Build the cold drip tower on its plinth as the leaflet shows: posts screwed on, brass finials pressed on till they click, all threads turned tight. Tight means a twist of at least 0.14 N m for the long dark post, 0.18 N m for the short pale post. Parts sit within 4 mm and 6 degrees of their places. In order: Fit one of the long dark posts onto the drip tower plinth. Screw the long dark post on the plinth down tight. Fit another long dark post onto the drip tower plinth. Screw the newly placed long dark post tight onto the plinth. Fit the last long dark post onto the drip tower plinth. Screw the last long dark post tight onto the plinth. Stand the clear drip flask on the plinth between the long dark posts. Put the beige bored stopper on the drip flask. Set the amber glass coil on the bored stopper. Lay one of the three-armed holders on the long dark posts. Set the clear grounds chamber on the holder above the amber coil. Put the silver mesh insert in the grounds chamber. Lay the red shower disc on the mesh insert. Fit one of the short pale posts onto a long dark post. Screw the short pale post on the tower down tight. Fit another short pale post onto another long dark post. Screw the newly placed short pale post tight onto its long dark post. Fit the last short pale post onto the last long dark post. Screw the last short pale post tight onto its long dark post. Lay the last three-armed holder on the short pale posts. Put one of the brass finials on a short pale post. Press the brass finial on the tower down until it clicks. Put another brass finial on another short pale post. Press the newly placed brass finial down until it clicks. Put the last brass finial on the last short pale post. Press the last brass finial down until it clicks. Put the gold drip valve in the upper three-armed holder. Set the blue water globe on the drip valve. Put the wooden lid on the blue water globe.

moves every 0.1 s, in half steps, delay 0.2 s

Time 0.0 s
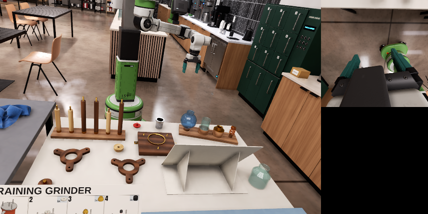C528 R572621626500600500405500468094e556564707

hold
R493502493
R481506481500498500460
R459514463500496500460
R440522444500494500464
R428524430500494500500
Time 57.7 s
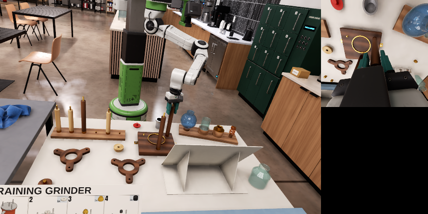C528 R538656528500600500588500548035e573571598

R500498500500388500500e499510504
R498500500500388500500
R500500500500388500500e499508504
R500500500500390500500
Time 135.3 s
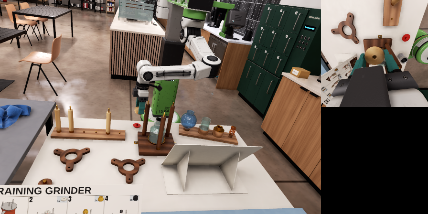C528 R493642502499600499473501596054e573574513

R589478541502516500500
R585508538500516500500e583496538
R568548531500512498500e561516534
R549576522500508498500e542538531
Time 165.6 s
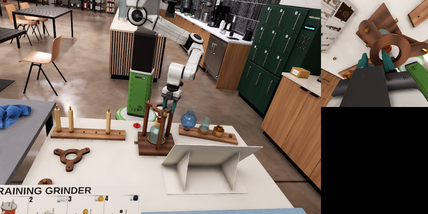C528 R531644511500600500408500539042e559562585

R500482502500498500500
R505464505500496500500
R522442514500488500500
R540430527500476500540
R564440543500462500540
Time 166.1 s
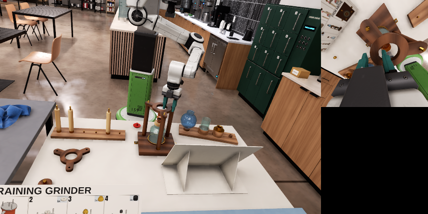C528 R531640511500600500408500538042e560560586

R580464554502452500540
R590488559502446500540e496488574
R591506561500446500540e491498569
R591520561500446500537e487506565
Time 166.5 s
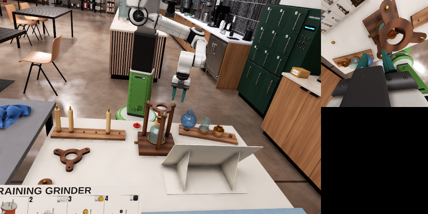C528 R544629519500600500401500513042e561554598

R590528559500446500500
R588536559500448500500
R586542556500450500500
R584548556500450498500
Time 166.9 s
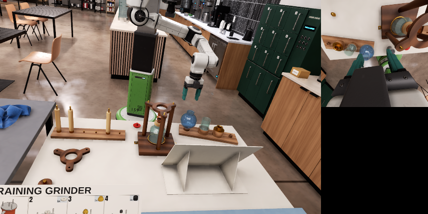C528 R564632532499600500404500473073e559555612

R580552554500452498500e487526518
R577558551500454498500e489528508
R575564549500456500500e488534502
R570570546500460500500e489540490
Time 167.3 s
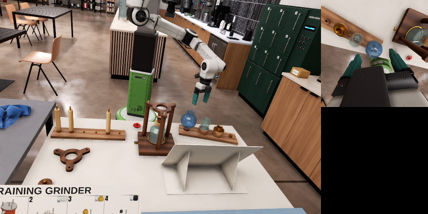C528 R582642544499600500420500440083e556561619

R560574540500464498500e490540484
R544572529500472498500e491538478
R529564519500482498500
R517548509500492498500
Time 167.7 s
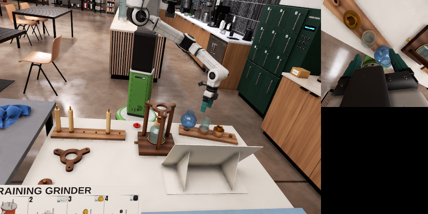C528 R597657554499600500442500418083e553569617

R506530503
R500514500
hold
hold
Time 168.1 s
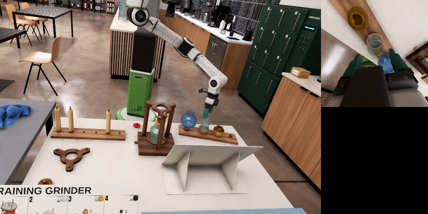C528 R601668557499600500450500414083e552575613

hold
hold
R505512493
R508526487
R504544488500498500500
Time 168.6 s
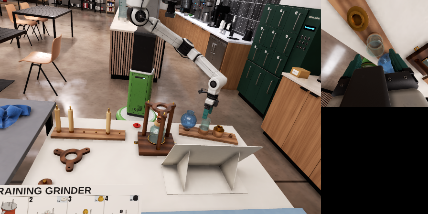C528 R601669557500600500449500414083e552575613

R501552496
R500544500
R500528500
R502514502
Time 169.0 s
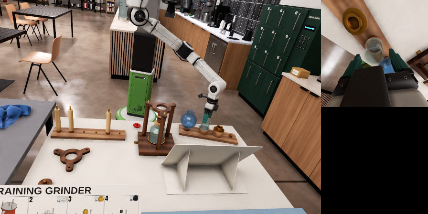C528 R602677555499600500450500413083e551580606

R500504500
hold
R500498500498500500460
R500498502498500500460
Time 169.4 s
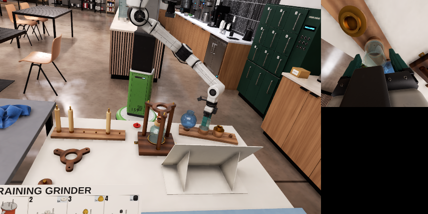C528 R602681555500600500450500413083e550582604

R500500500500500500460
R500500500
R500498500500500500460
R500498502500500500460
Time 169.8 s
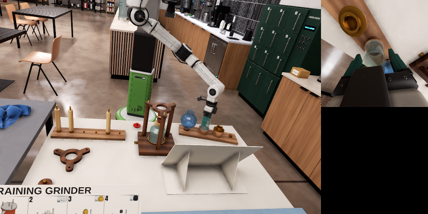C528 R602681555500600500450500413075e550582605

R500500500500500500460
R500500500500500500490
R500500500500500500490
R500500500500500500490
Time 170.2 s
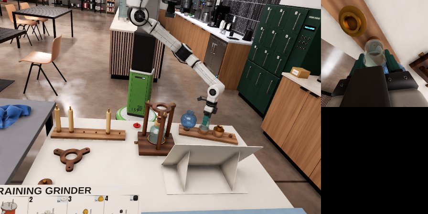C528 R602681555500600500450500413058e550582604

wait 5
R500484500
R500466500e509478518
R500450500e512468526
R498440500
R497422493500502500500
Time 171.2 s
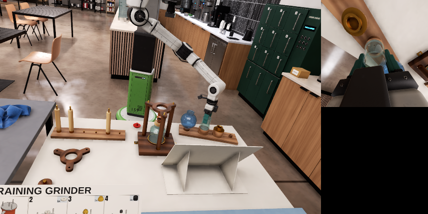C528 R602676555500600500450500413058e551580606

R498406488500506500500
R494398477500512500500e519444519
R489396468500516502500e521442509
R486396459500520502500e520444499
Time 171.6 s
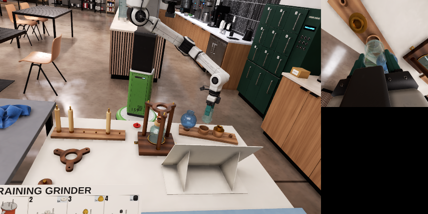C528 R602659553501600500447500415058e553572613

R485398453500522500500e520446491
R486398449500524500500e519446485
R484400449500526500500e520446477
R484404449500526500500e516450476
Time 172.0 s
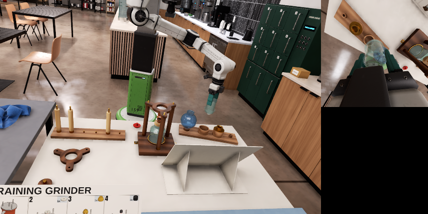C528 R599637544500600500435500424058e558560614

R484410449500526500500e515452470
R485424453500522502500e513458468
R486444459500520500500
R491470470500514500500
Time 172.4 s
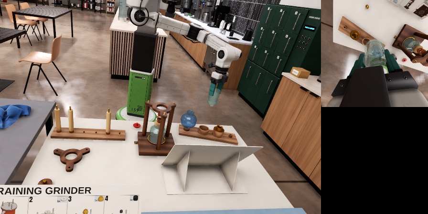C528 R595617533500600500422500438058e561549609

R495490483500508500500
R497500493
R498500498
hold
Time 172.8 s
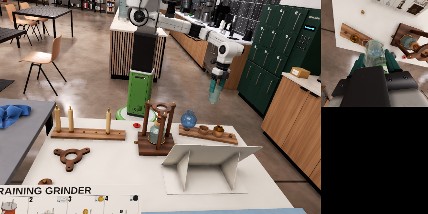C528 R594612528500600500417500445058e562544604

hold
B499497496
B496488485
B493476471
B490465459
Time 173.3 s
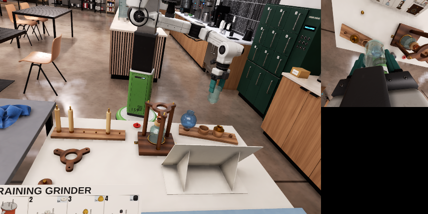C528 R592612527500600500416500445058e561545603

B487459450
B486458447
B486459449
B489464456
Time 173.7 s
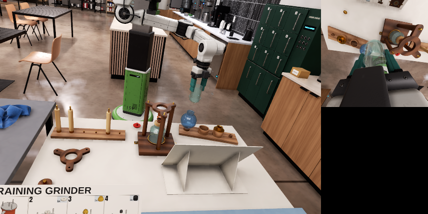C528 R560612521500600500410500456058e539545600

B492474469
B496487484
hold
hold
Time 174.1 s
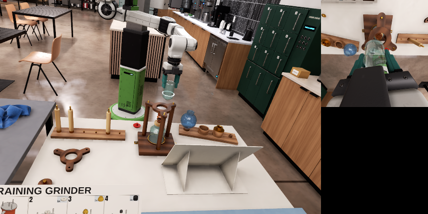C528 R525612519500600500405500468058e515545601

hold
hold
hold
R499494496500502500500 B500500500
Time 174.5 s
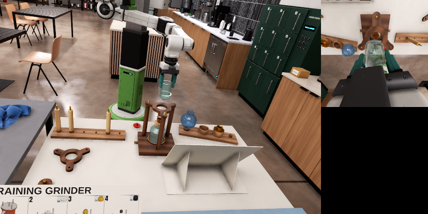C528 R523612519500600500405500469058e513545601

R495492491500506500500
R490502484500510500500
R491516480500512500500
R492520485500508500500
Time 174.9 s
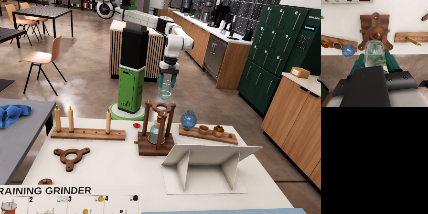C528 R522611518500600500404500471058e513544600

R495516493500504500500
hold
hold
hold
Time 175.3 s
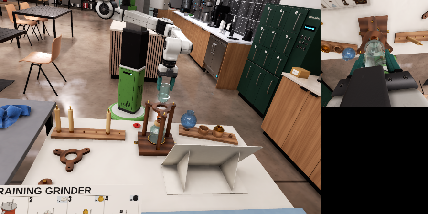C528 R521615515500600500403500476058e512547597

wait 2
R502510500
R504520501
R502528498
R502528498
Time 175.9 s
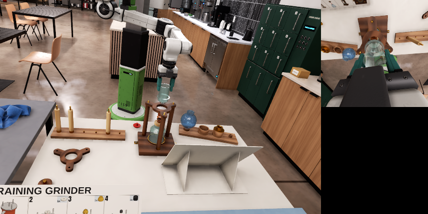C528 R521616515500600500403500476058e512547596

R500528500
R500528500
R500530500e496512497
R500530500e496512497
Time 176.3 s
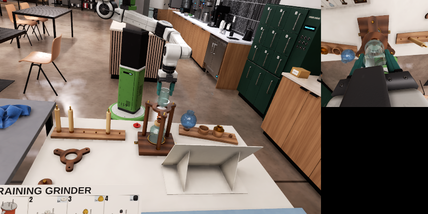C528 R522622515500600500403500477058e511551596

R498524502e498510498
R498518502
R500508500
hold
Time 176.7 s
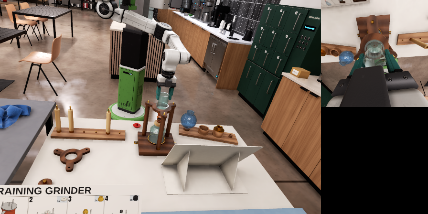C528 R521629515500600500403500476058e511554595

hold
R500502500500500498517
hold
hold
hold
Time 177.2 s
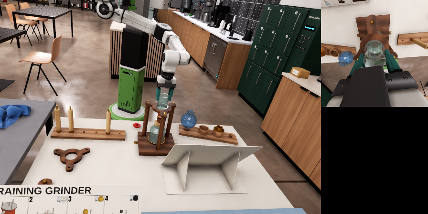C528 R521630515500600500403500477058e510554595

hold
hold
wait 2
R500482502
R499462504
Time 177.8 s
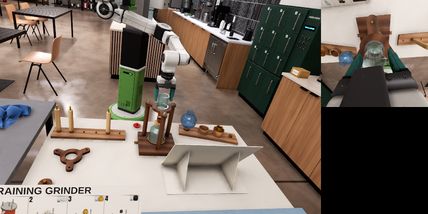C528 R521630515500600500403501477075e510554595

R501440518500496500500
R502430535500492502506
R506452562500488502500e512472563
R507490582500484500500e509486584
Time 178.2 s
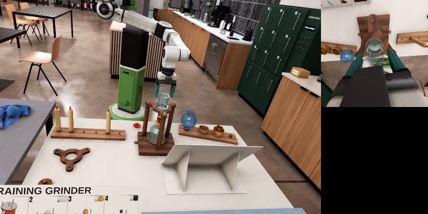C528 R521623516501600500403501475075e512551597

R505530592500482500500
R506558590500482500500
R505576582500482500500
R504584576500484500500e484542560
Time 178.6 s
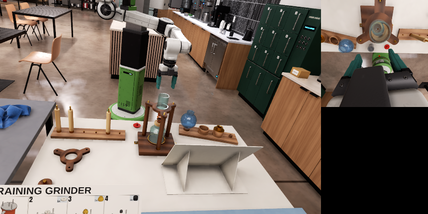C528 R523620532501600500406500465081e513549614

R503590567502486502500e482542550
R505594559502488500500e479550541
R504600551500490500500e479554531
R503602543500492500500e478552523
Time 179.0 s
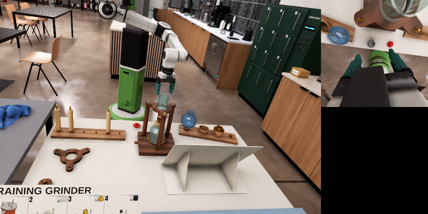C528 R524637549500600500411500454081e510558628

R502606535500492500500e478554509
R500606524
R502594514
R501578506500498498500
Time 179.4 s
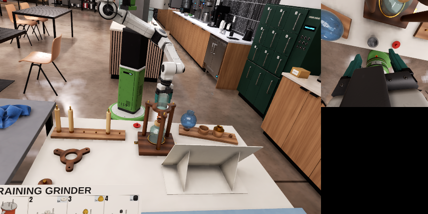C528 R525660558500600500415500448081e506570632

R500554502
R498532500
R500514500
hold
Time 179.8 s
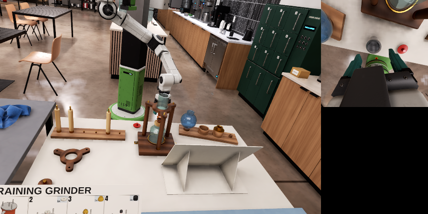C528 R525677560500600500415500447081e502579629

hold
hold
hold
R502514500
R504530499500500502500
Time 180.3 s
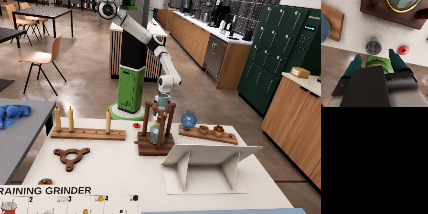C528 R525679560501600500415501447081e501580629

R505544497
R504550499e490522476
R502542500
R502526500
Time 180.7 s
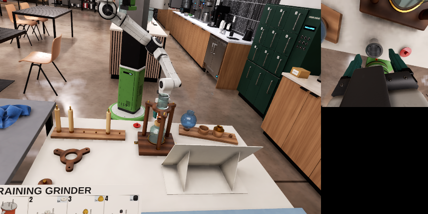C528 R526684560500600500415500447081e500584626

R500512500
R500504500
hold
R500500500500500500460
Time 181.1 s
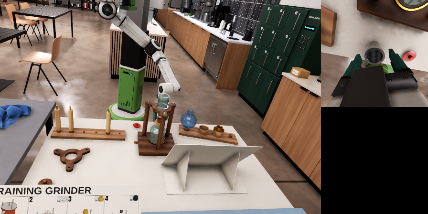C528 R526691560500600500415500447081e498587623

R500498500500500500460
R500498500500500500460
R500498500500500500460
R500500502500500500460
